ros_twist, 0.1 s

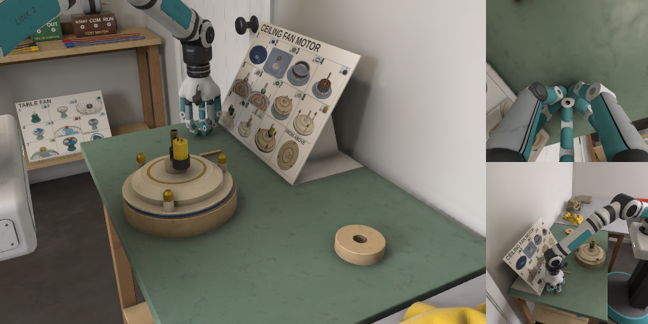R 593 451 15, 0 0 -100, -21 98 0, 17, tips 0 -15 147, 15 -5 147, 10 14 146, -10 14 147, -15 -5 147. Base. Camera 196 -640 511, 38 80 -46, 90 -43 -1

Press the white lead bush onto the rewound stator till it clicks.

twist: {linear: {x: 0.001, y: -0.002, z: 0.060}, angular: {x: 0.00, y: 0.00, z: 0.00}}
gripper: {position: 0.002}
thumb: {thumb_x: 0.000, thumb_y: 0.000, thumb_z: 0.000}
index: {index_x: 0.000, index_y: 0.000, index_z: 0.000}
middle: {middle_x: 0.000, middle_y: 0.000, middle_z: 0.000}
ring: {ring_x: 0.000, ring_y: 0.000, ring_z: 0.000}
little: {little_x: 0.000, little_y: 0.000, little_z: 0.000}
cmd_vel: {linear: {x: 0.000, y: 0.000}, angular: {z: 0.00}}
